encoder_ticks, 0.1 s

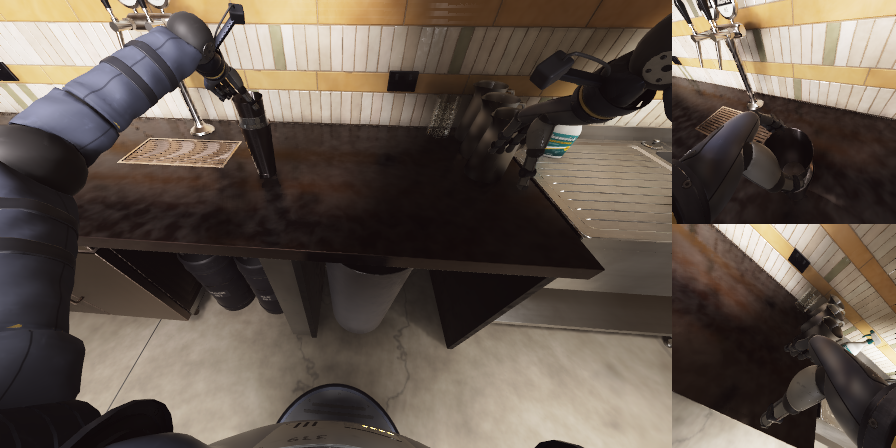R joints 88 61 -56 111 -107 95 -136, 522 -293 1155, 0 0 -100, 100 0 0, 96, tips 15 -12 123, 21 106 124, 4 106 125, -13 107 122, -28 104 102. L joints 100 37 -82 60 61 -66 79, 780 303 1163, 38 -32 -87, -72 -69 -7, 75, tips 16 -4 125, 24 -94 126, 7 -93 125, -10 -43 56, -22 -42 51. Torso joints 682. Camera 128 6 1392, 67 5 -74, 8 -100 0
3051,2745,1415,3313,834,3134,496,96,15,-12,123,21,106,124,4,106,125,-13,107,122,-28,104,102,3187,2464,1111,2730,2742,1298,2944,75,16,-4,125,24,-94,126,7,-93,125,-10,-43,56,-22,-42,51,682

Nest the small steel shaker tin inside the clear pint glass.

3052,2745,1415,3311,834,3135,495,96,15,-12,123,21,106,124,4,106,125,-13,107,122,-28,104,102,3182,2465,1109,2733,2741,1297,2947,59,16,-16,125,23,-87,127,6,-87,125,-10,-43,55,-21,-42,51,682
